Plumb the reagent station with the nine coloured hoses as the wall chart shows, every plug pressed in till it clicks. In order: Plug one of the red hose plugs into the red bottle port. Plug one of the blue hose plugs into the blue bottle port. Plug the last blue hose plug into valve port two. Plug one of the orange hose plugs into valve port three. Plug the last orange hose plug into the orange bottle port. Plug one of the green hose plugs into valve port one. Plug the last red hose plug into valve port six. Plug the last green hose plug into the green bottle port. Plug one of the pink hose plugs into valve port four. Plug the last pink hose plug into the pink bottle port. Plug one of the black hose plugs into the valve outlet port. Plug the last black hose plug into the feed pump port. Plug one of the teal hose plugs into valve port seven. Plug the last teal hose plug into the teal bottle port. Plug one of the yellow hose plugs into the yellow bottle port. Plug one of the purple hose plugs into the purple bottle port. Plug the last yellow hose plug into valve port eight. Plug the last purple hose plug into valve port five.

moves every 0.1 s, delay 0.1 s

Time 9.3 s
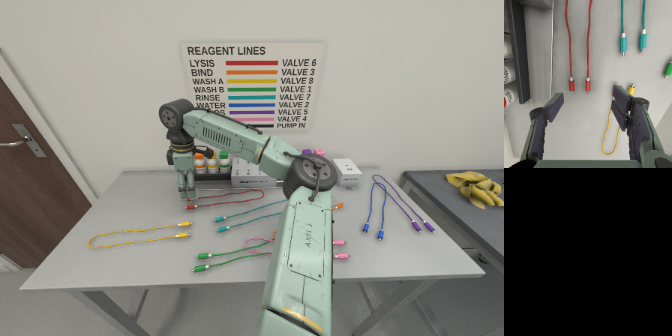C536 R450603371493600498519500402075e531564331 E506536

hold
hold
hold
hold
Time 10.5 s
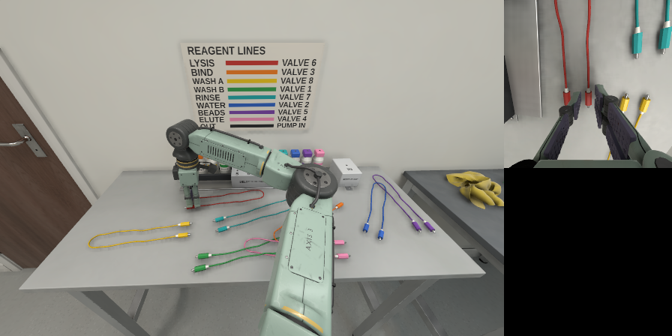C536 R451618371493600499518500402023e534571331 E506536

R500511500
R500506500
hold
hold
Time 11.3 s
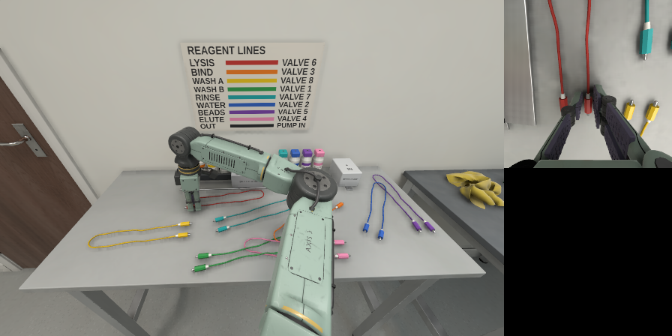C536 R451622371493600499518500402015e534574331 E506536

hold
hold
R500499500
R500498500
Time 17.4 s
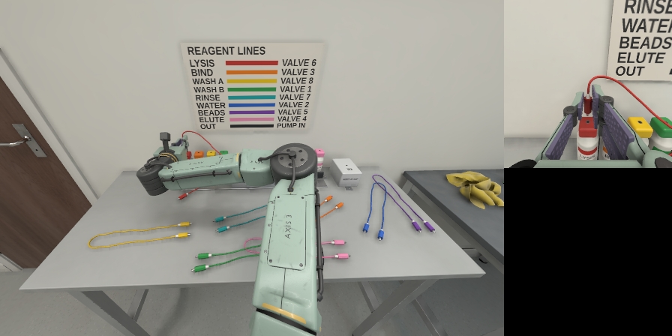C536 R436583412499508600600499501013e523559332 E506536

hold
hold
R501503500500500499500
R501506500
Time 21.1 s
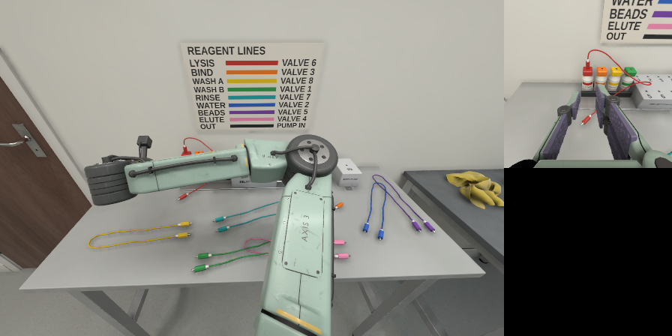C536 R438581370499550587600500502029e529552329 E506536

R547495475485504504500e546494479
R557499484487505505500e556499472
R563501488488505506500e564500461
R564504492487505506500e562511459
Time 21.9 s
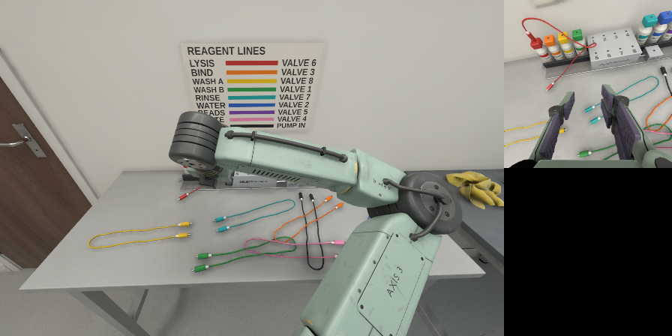C536 R482580354498579561598512488045e569558303 E506536

R565508496488507504500e533526457
R565509497488507504500e527525459
R563509497489507503500e521508455
R564509498489507503500e518504455
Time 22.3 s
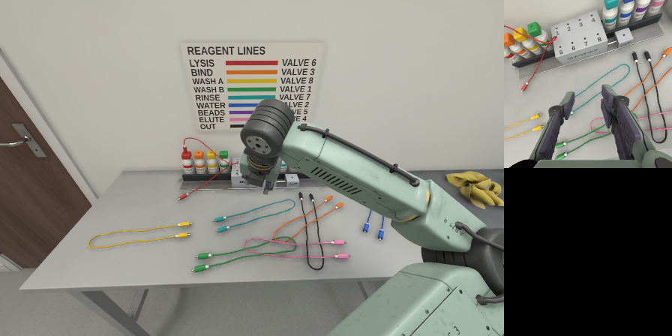C536 R508583352497588548596517476045e583567284 E506536

R563510498489507503500e512505464
R564512498488507503500e509498465
R563512498488508502500e506492469
R563512498489508501500e504495477
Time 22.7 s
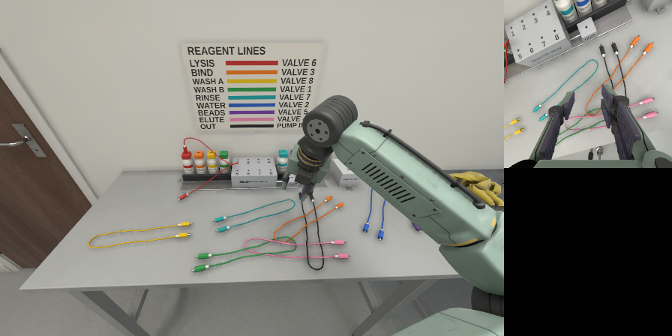C536 R535588350496594533592517464045e589569267 E506536

R563514498489508501500e502490479
R562515499489507501500e500487485
R562516498488508501500e498483491
R560519499489508500500e497484499
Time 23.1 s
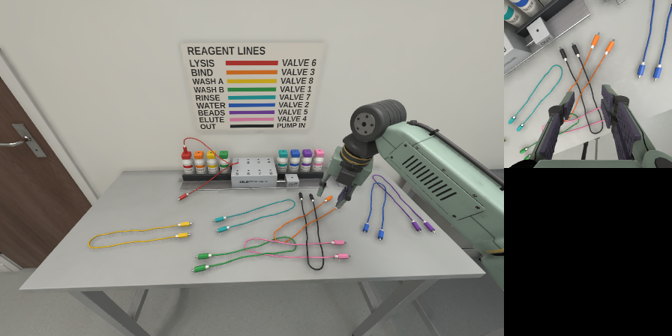C536 R561593349496598518587513452045e590565258 E506536

R558522499489508499500e498492504
R552524500490507499500e499502510
R544526500491506499500e499506513
R532525500493505499500
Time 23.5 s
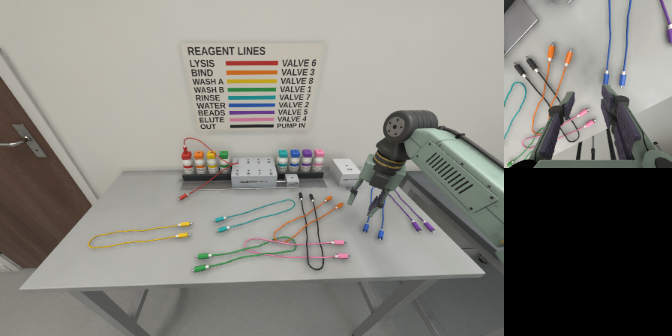C536 R585602348495600502581505441045e589562259 E506536

R519520500496503499500
R509513501498501499500
R503506501499500499500
R501502501
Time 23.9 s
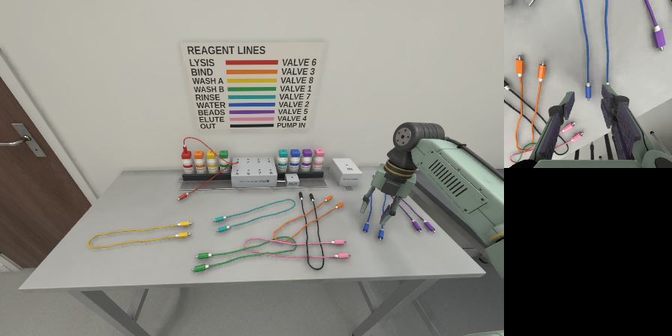C536 R595610348495600495578501437045e589565262 E506536

hold
hold
hold
R499501500500500500478
R499504500
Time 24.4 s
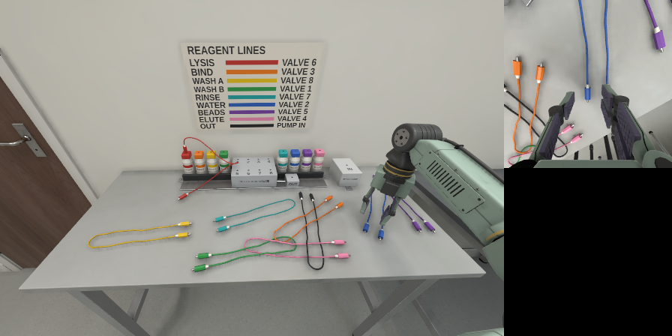C536 R595611348496600495578500437045e589565263 E506536

R499510500
R499516500500499500500
R499519500e502508497
R499518500e502506497
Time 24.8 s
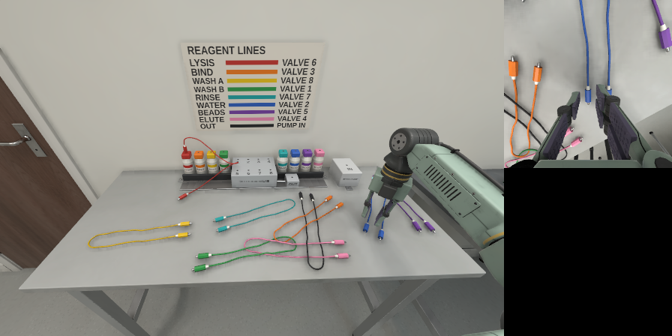C536 R595614348496600494578500437024e589567262 E506536

R500515500
R500512500
R500507500
R500503500
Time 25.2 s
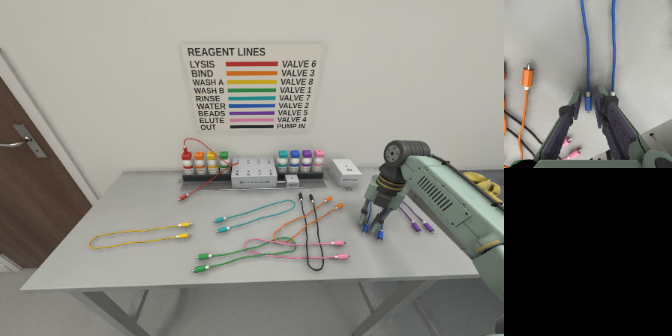C536 R595622348496600494578500438023e590571262 E506536

R500501500
hold
R500500500500499500477
hold
hold
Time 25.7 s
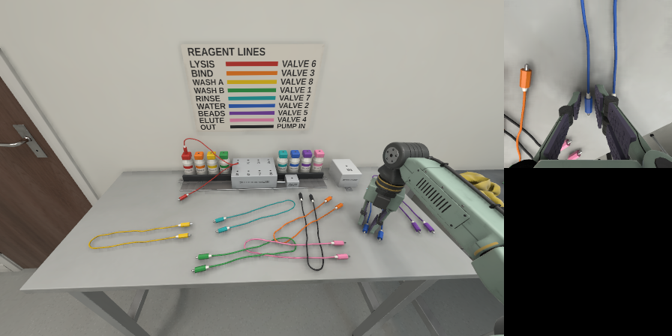C536 R595623348496600494579500438023e590572262 E506536

hold
hold
hold
R500499500
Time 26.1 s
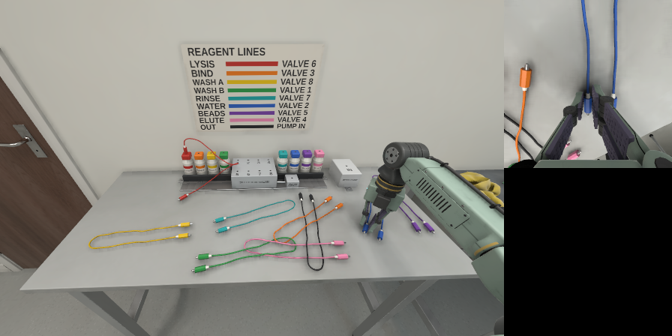C536 R595623348496600494579500439013e590572262 E506536

R500497500
R500491500
R500483500
R500477500
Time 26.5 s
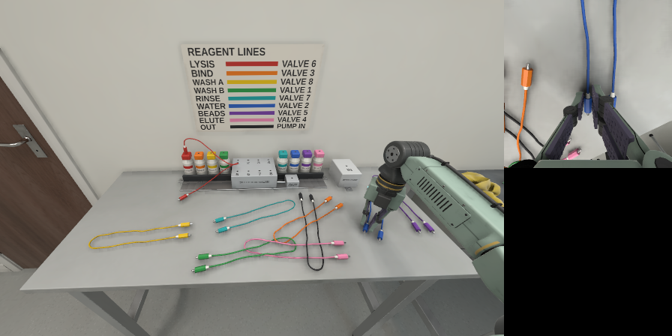C536 R595621348496600494579500438013e590571262 E506536

R500475500e497485502
R499479500
R500487500
R500494500
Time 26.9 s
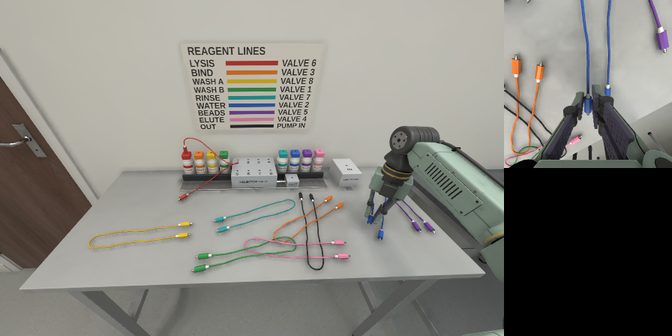C536 R595611348496600495579500438013e589565263 E506536

hold
hold
hold
R500498500
R499494500502500499500
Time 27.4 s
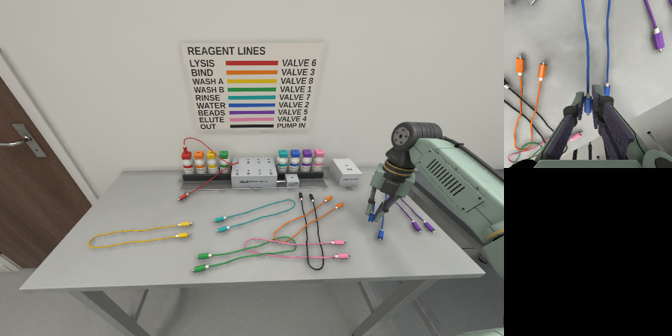C536 R595610348496600494579500438013e589565263 E506536

R498483501506499499500
R497470503510497498500
R495457505515495497500e500487479
R491450507520494496500e500487474
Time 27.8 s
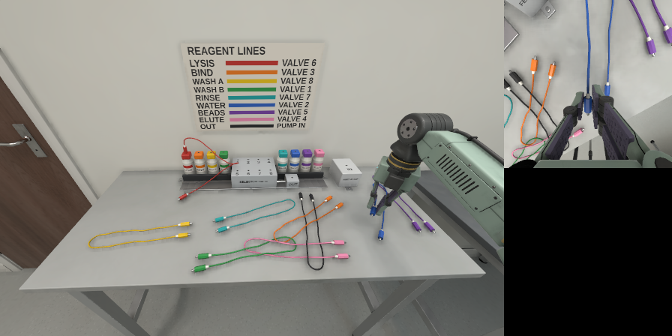C536 R594601349498600504581504441013e589563260 E506536

R486448510522493496500e500491474
R481449513524493495500e501497478
R475453518524493494500e501500483
R470458521523493494500e501502488
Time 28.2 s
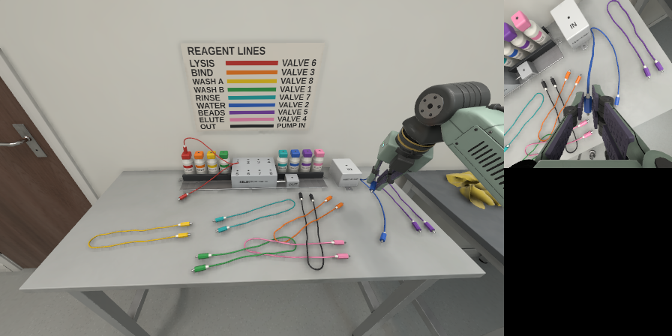C536 R587580353504593536587514452013e589559250 E506536

R465466525523493493500e501504493
R462472529523494492500e501505500
R459481532523495492500e502509504
R459489535523495492500e502510509
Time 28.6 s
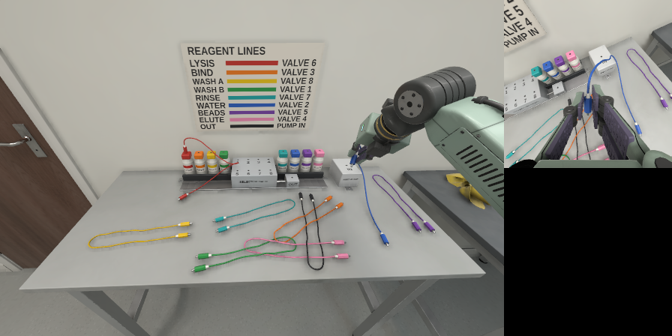C536 R573566365510576564592517465013e589559247 E506536

R459497537523495491500
R460504538523495490500
R462512540524496490500
R467519541524497489500
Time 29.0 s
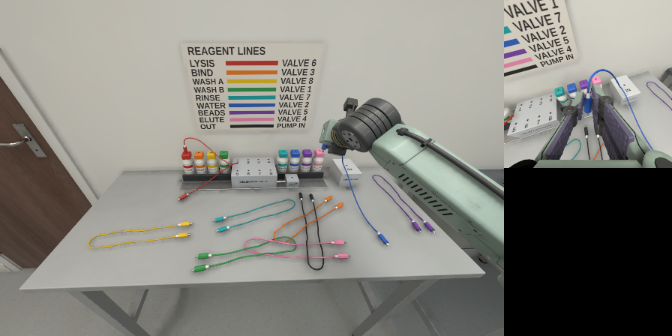C536 R557565380514550585596513477013e590564253 E506536

R472525542523498489500
R479529541522498489500
R486531539519499491500
R493530536515499493500
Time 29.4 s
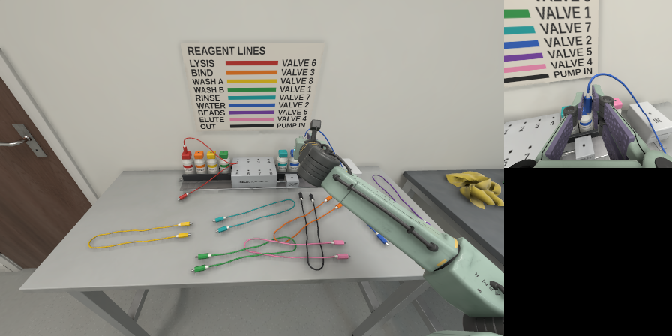C536 R546574397516519597598504483013e590580266 E506536

R498523532509500496500
R502515528
R503509523501501499500
R503506517
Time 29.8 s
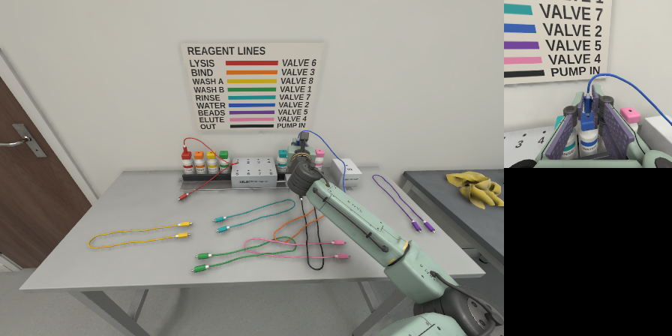C536 R546582410516507598599501483013e586596276 E506536

R503504510
R502502505
hold
hold
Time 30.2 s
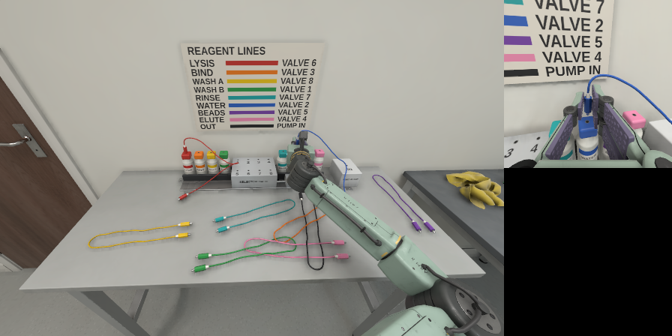C536 R546583413517507598599500483013e584596279 E506536

hold
R500504499
R499507498499499499500
R499508499
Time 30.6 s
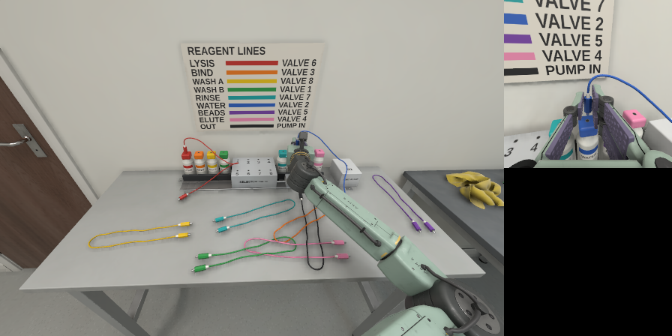C536 R546584413517507598599500483013e584597279 E506536

R499507499
R500508500
R500508500
R500509500
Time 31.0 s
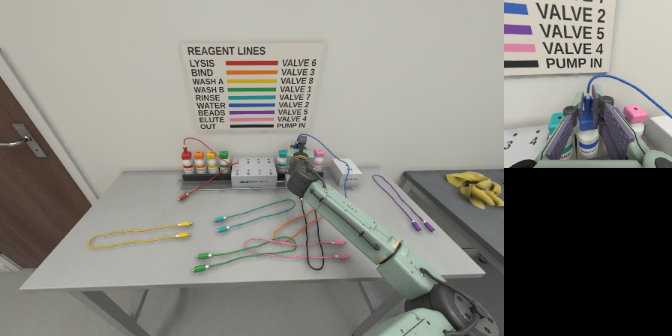C536 R546587413516507598599499484013e584598278 E506536

R500510500
R500511500
R500512501
hold
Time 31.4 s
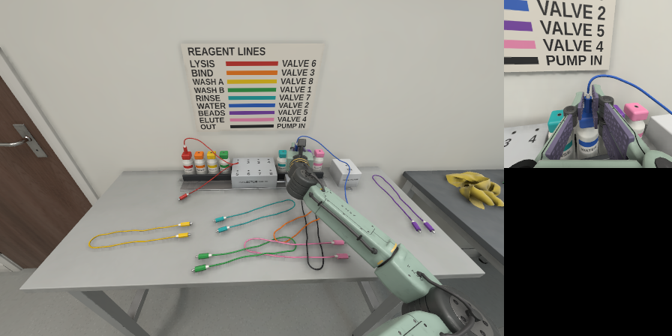C535 R546589413516506598599499484013e584601278 E506536

R500507501
R500503501
R500500501
R500499501
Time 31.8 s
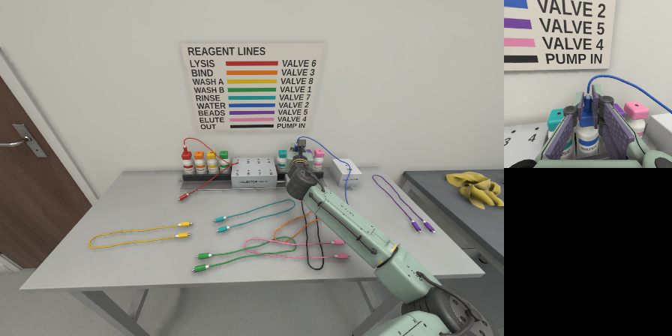C536 R546589413516507598599499484013e584601278 E506536

hold
R500499500
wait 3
R500500500501500500515
R500500500501500500512
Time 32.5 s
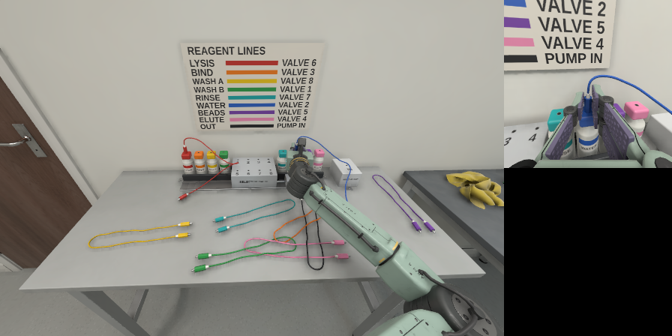C536 R546589413516508598599499484013e584599278 E506536

R500500499
R500500497
R499500491
R498499484
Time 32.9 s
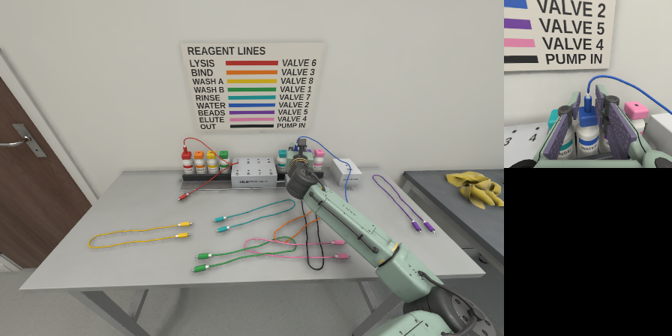C536 R546589412516507598599499484025e584600277 E506536

R497498476
R496497471499500500500
R496495467495501501500
R496493463491500502500
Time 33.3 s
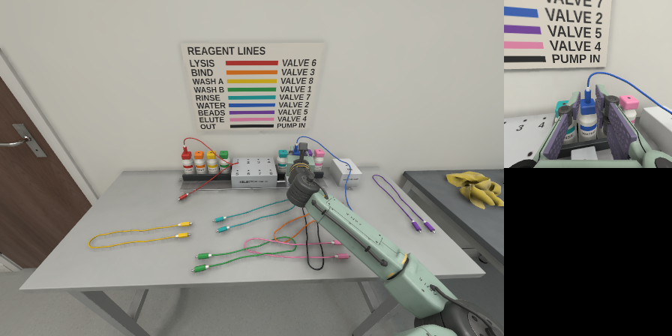C536 R545588403516508598599499484025e586600271 E506536

R496491457485500502500e512458474
R497489453479500503500e510443473
R497488451476500504500e506438472
R498488449474500504520
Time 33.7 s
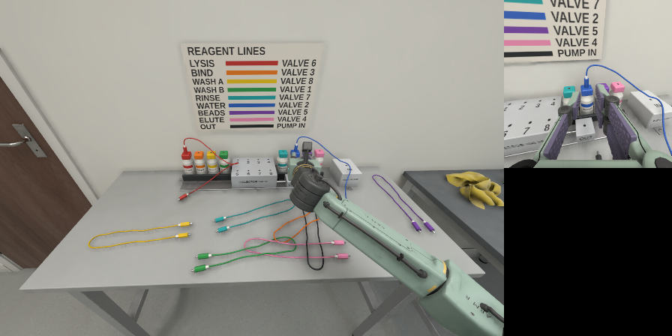C536 R543585386516527595599500483025e590585261 E506536

R503488450474500505500
R510488452475501507500
R525490458476504510500
R538493464476505512500
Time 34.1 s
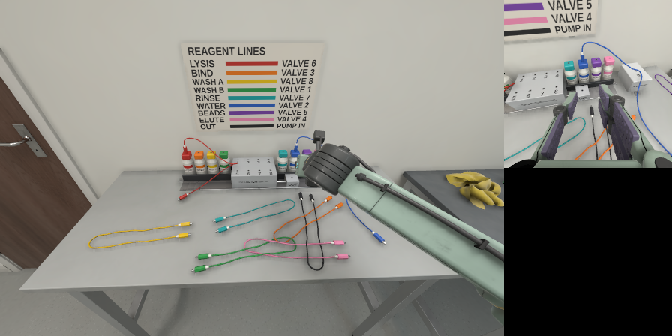C536 R544580366514558580598502482040e590565248 E506536

R548498472476507513500
R554503478476508513500
R556508482476509512500e498491503
R557512484476509511500e498490509
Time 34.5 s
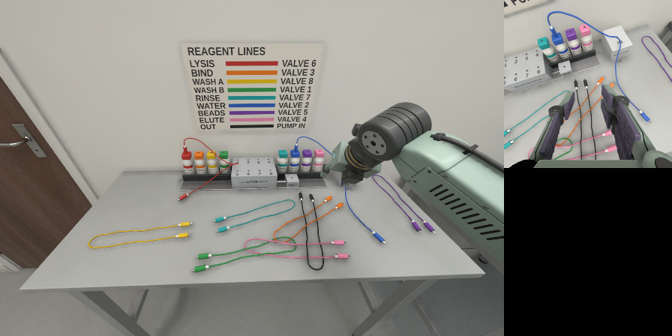C536 R562579353507583556595512471045e589561241 E506536

R557516486476510509500e497487516
R556520487476510508500e498491523
R551524489477510507500e498493528
R547528491477510506500e497495532
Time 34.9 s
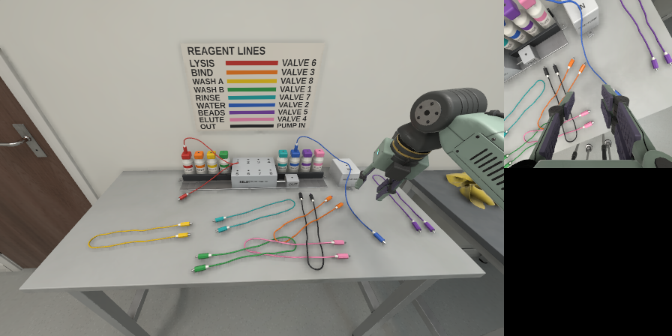C536 R585585346499597525588513454045e588557246 E506536

R538530493479509504500
R529529495483508502500
R518526496487506501500
R511521498491504500500
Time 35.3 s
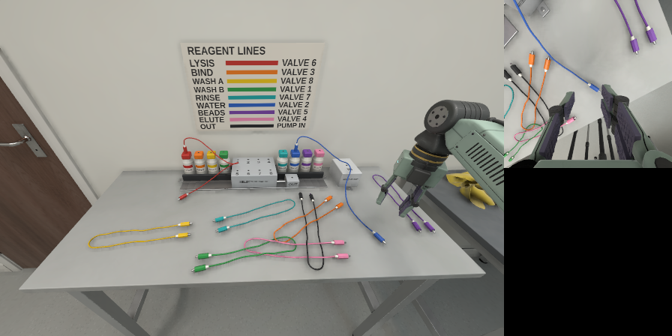C536 R601597343492600497580505441045e588558259 E506536

R505513499495502500500
R502507500
hold
hold
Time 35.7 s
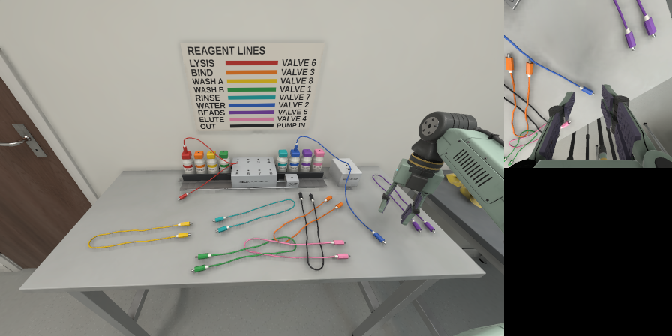C536 R604603342491599489578500438045e588560263 E506536

hold
R501500500500502500500
R500500500499505499500
R500499500499512498500e499495499
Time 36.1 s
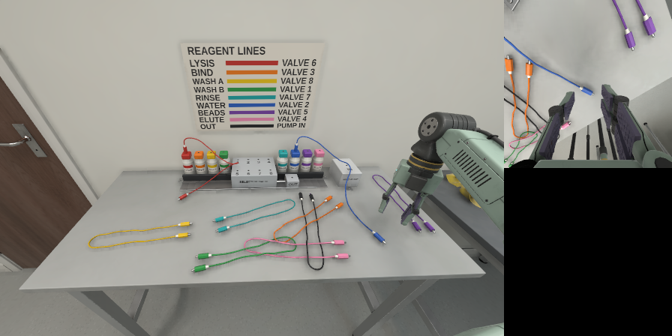C536 R604603342491599489577500436045e588560263 E506536

R499499500498521497500
R499498499497531496500
R497499500497537495500e498491498
R497499499497540494500
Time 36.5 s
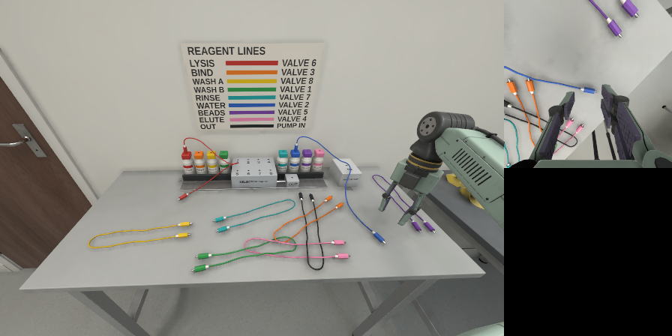C536 R604603342492599489551494414045e587559263 E506536

R497499499497542494500
R498500499497542494500e498491498
R497501499497542494500
R497501499497543494500e497490498
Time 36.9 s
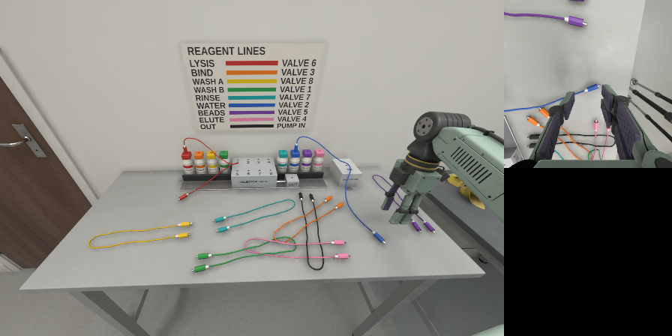C536 R602603342494599488492488401045e587555262 E506536

R497501499498542494500
R497501499498542494500e497490498
R497501499498542494500
R498501499498542494500e496489499
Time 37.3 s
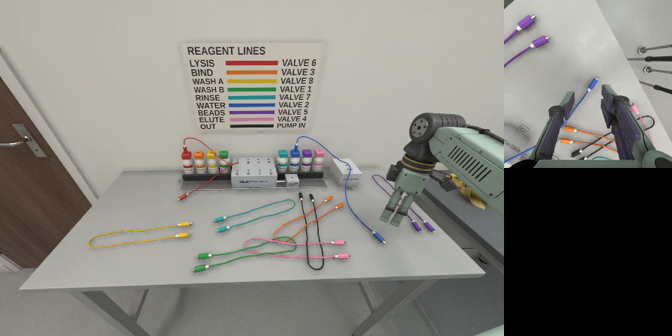C536 R601603341496599488437488423045e585551261 E506536

R498502499498543495500
R498502500499542494500e495487499
R497502499499542494500e499496498
R497501499499543494500
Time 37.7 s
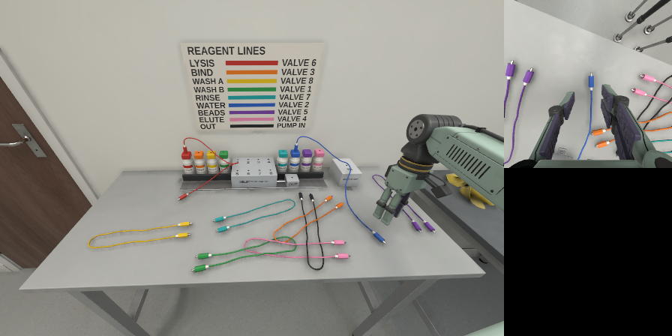C536 R600604341497599488404494474045e584547260 E506536

R498503499499542494500
R498502500499542494500e500499500
R498502500499543494500e502505500
R498503499499542494500
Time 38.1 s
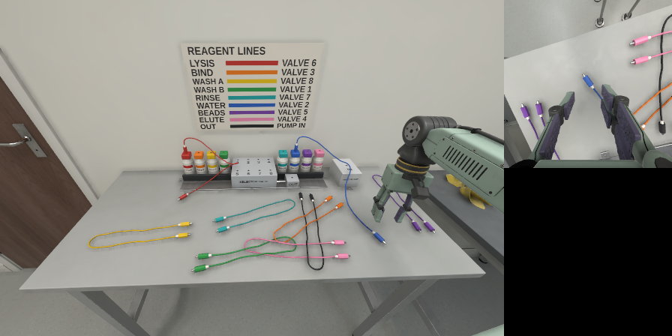C536 R599605341499599488406503534045e584546259 E506536

R498503499499542494500e501502499
R498502499500542494500e502503499
R498502500500542494500
R498503499500542494500
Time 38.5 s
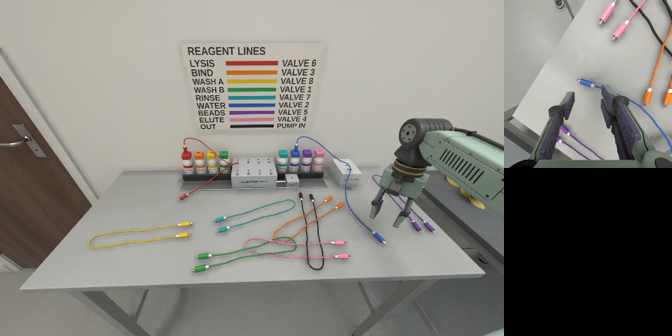C536 R598606340500599488442510581045e584548259 E506536

R498503499500543493500e501503499
R499503500501542493500
R499503500501542494500
R499503499501542494500e501501499
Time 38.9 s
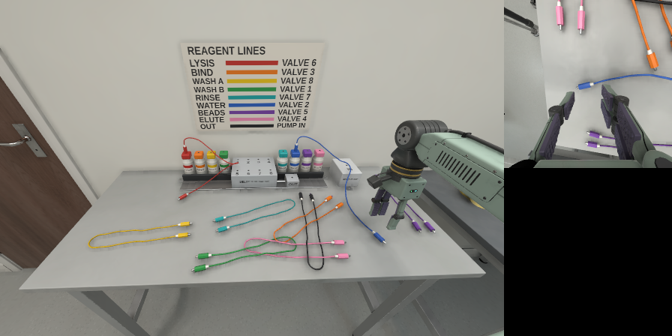C536 R598607340502599487501513599045e584548259 E506536

R499503499501542494500
R499503500501543494500
R499503500501542494500
R499503500501541493500e502506500
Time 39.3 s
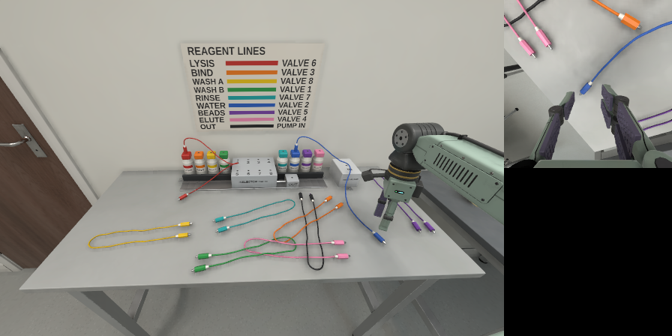C536 R597608340503599487558509581045e584547258 E506536

R500504499501539494500
R499505500502533495500
R499505500501524496500
R499503500501513498500
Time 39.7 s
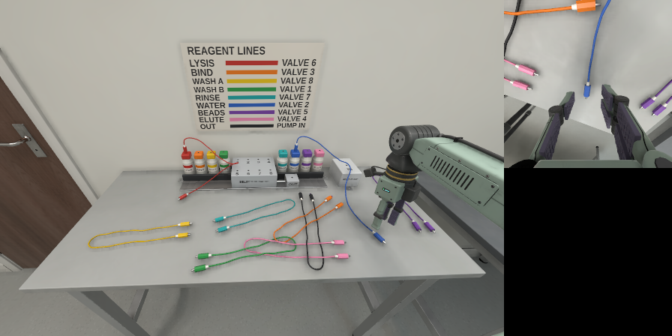C536 R597610340505599487591501542045e585549258 E506536

R500502500500506499500
hold
R500500500500500500500
hold
